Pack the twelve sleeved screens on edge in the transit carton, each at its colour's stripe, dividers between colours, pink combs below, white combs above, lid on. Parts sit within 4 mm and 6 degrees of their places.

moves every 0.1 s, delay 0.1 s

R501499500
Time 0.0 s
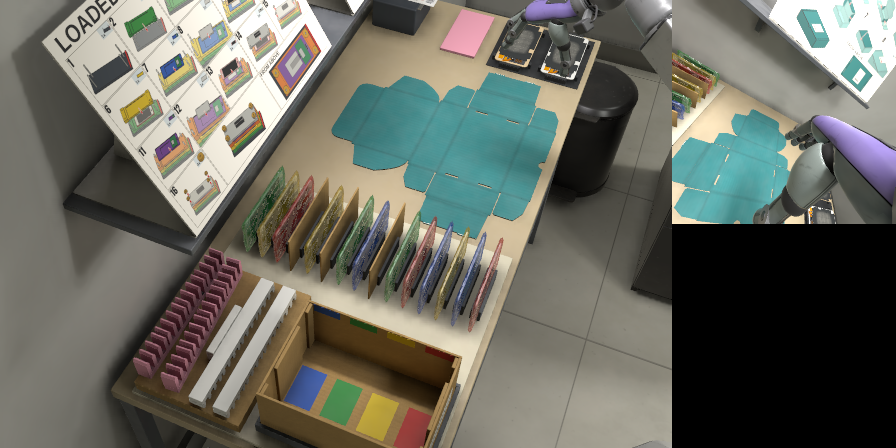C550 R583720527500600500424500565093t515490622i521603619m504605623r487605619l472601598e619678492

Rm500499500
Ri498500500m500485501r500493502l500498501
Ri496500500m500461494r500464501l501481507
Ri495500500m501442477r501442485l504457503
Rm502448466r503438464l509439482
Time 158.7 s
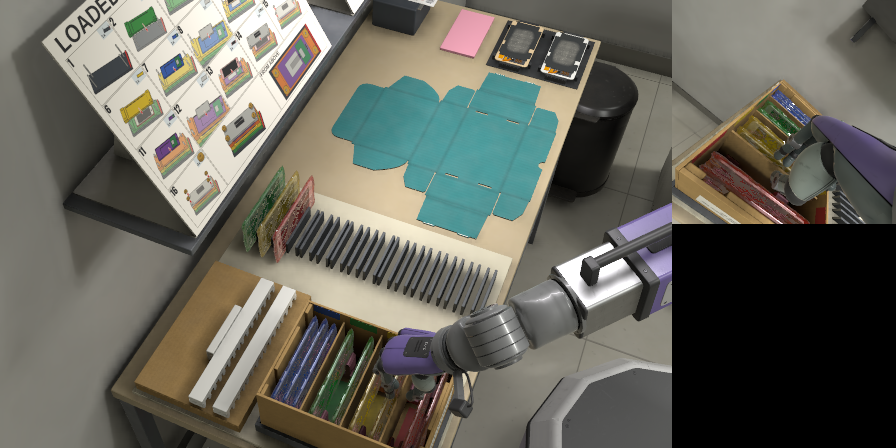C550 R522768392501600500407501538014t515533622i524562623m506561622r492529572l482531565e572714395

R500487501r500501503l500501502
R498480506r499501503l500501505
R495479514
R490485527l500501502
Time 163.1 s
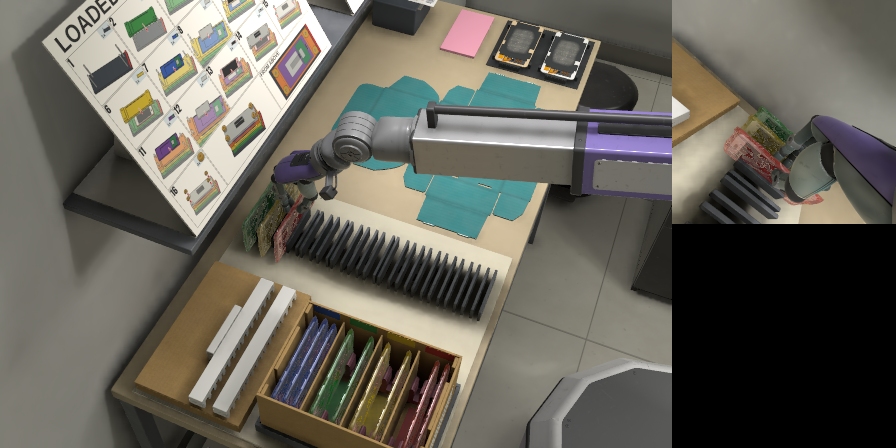C550 R478777490500600500406500535008t515536622i524559622m506558623r491531579l482532570e530722478

Rt500501499i500498499m500499499
Rt501505498i499495499m500498498r501500498l501500499
Rt501510495i499493498m500495496r501499496l501499496
Rt501511496i499494499m500494497l502499496
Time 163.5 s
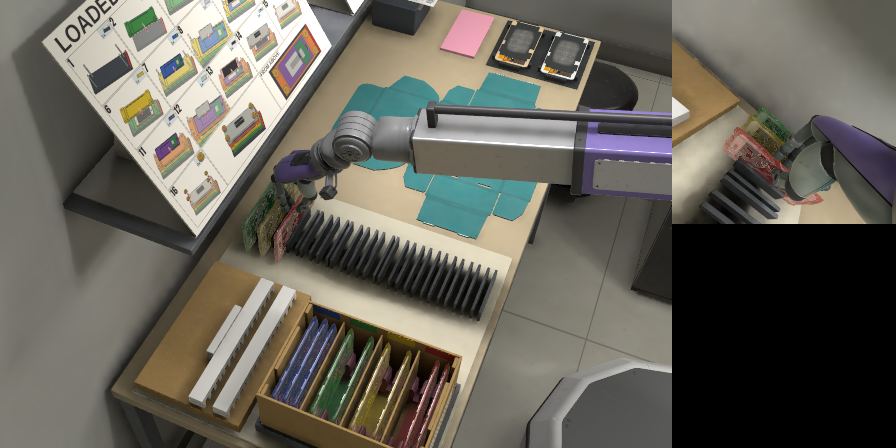C550 R478777490500600500406500535007t515537622i523560622m506557623r491531578l482532570e530722478

Rm499493497r500499496l502499496
Rt501509497r500499496l502500496
R501494500r500499496l501499496
R501485500r500499496l501499496
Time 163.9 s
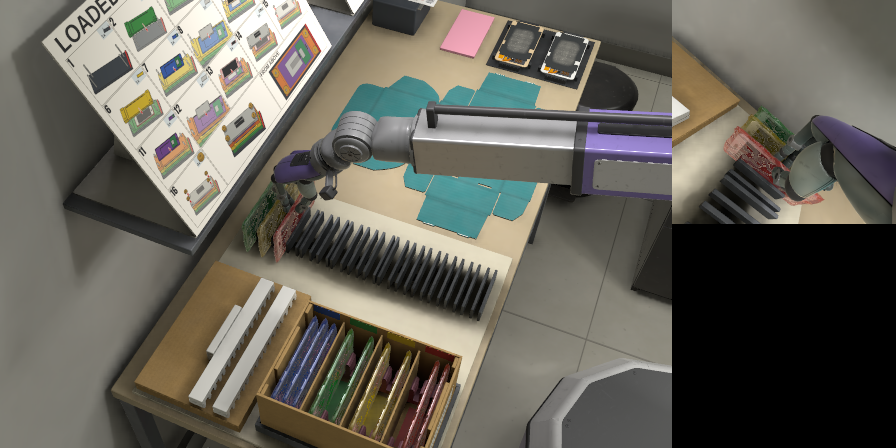C550 R478777490500600500406500535004t515538621i523558622m506557623r492530574l484531565e530722478

R502475499m500494497r500499496l500499496
R504469497
R510468489r500499496l500500498
R520470477r500499496l500501498
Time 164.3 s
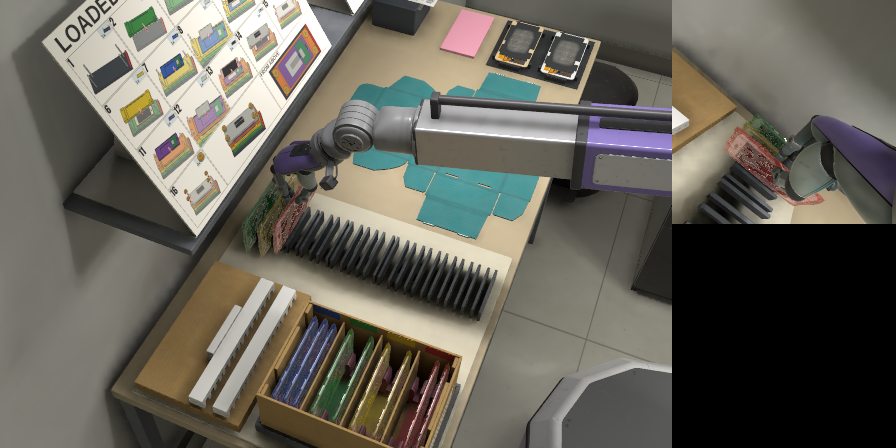C550 R478769490500600500406500535004t515538621i523558622m506556623r492529570l484530560e530715477

R529472467500499500500
R533473461r500500496l500501498
R534473459
R534473459
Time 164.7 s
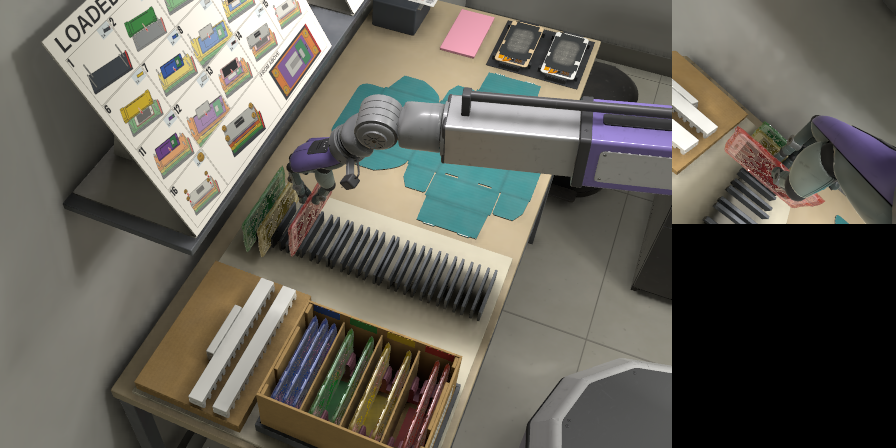C550 R488758478499600501406499535004t515538621i523558622m506556622r492528566l483531557e540706467

R534474459499499499500
R533474459r500501498
R531477457
R528482455500499500500
